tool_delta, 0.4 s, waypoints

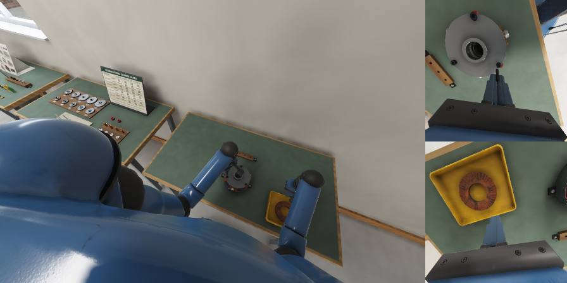R 404 783 209, -1 100 0, -87 -1 50, 0. L 77 755 332, 1 100 0, -87 1 -49, 6. Base. Camera 1759, 0 82 58, 100 0 0

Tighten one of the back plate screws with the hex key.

R499501500500500500500 L502502501499500502495 B500500500
